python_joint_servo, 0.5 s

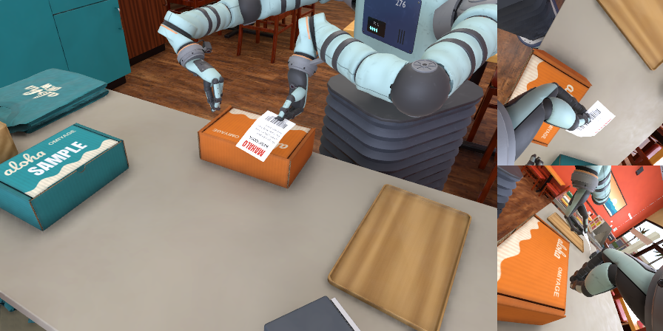R joints 77 32 -52 56 142 -89 -49, 578 -31 946, -1 24 -97, -23 94 23, 0, tips 12 33 104, 18 40 105, 4 41 105. L joints 80 40 -69 118 103 -141 -11, 488 123 969, 85 43 -30, 27 13 95, 0, tips 13 -33 104, 16 -41 105, 4 -41 105. Torso joints 232. Base. Camera 876 718 1373, -37 -71 -60, -89 45 1
right.servo_j([1.353, 0.558, -0.913, 0.973, 2.485, -1.546, -0.858])
right.gripper.move(0.000)
right.move_thumb(0.012, 0.033, 0.104)
right.move_index(0.018, 0.040, 0.105)
right.move_middle(0.004, 0.041, 0.105)
left.servo_j([1.389, 0.695, -1.198, 2.065, 1.801, -2.469, -0.199])
left.gripper.move(0.000)
left.move_thumb(0.013, -0.033, 0.104)
left.move_index(0.016, -0.041, 0.105)
left.move_middle(0.004, -0.041, 0.105)
torso.move(0.232)
base.move(0.000, 0.000, 0.000)

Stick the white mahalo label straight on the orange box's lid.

right.servo_j([1.352, 0.558, -0.913, 0.974, 2.484, -1.545, -0.858])
right.move_thumb(0.012, 0.037, 0.102)
right.move_index(0.018, 0.041, 0.105)
left.servo_j([1.632, 0.354, -1.373, 1.776, 1.983, -2.454, 0.095])
left.move_thumb(0.014, -0.049, 0.098)
left.move_index(0.016, -0.031, 0.100)
left.move_middle(0.004, -0.036, 0.102)
